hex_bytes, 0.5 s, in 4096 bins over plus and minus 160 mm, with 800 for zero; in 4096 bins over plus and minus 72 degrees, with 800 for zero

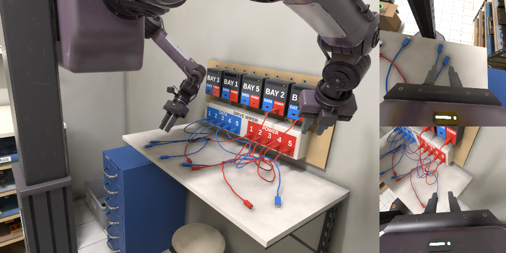R 319 212 664, 9 79 61, 99 0 -15, 27. L -89 390 1139, -46 79 -41, -66 0 75, 30. Base. Camera 453, 2 31 95, 100 -5 0

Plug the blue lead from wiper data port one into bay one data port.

800800800800800800C178B682090768D8049E1BA8800800800
